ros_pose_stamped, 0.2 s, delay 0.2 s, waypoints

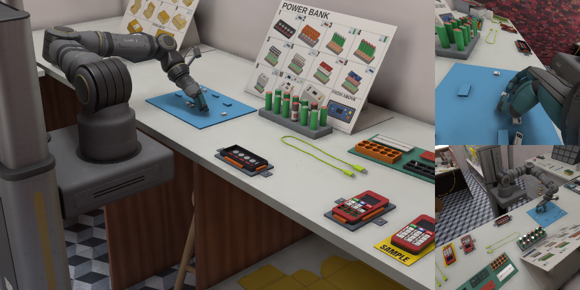R 439 125 10, 44 -22 -87, -44 -90 0, 7, tips 15 25 91, 15 54 91, 5 37 62. Base. Camera -500 -1088 640, 57 70 -44, 78 -63 0
pose: {position: {x: 0.4393, y: 0.1247, z: 0.0098}, orientation: {x: 0.943, y: -0.220, z: 0.244, w: 0.057}}
gripper: {position: 0.0073}
thumb: {thumb_x: 0.0146, thumb_y: 0.0252, thumb_z: 0.0909}
index: {index_x: 0.0150, index_y: 0.0537, index_z: 0.0915}
middle: {middle_x: 0.0053, middle_y: 0.0365, middle_z: 0.0624}
base: {forward: 0.0000, left: 0.0000, turn_left: 0.000}

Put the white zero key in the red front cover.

pose: {position: {x: 0.4391, y: 0.1246, z: 0.0095}, orientation: {x: 0.942, y: -0.223, z: 0.244, w: 0.055}}
gripper: {position: 0.0000}
thumb: {thumb_x: 0.0147, thumb_y: 0.0312, thumb_z: 0.0899}
index: {index_x: 0.0150, index_y: 0.0478, index_z: 0.0916}
middle: {middle_x: 0.0053, middle_y: 0.0367, middle_z: 0.0625}
base: {forward: -0.0001, left: -0.0007, turn_left: 0.000}
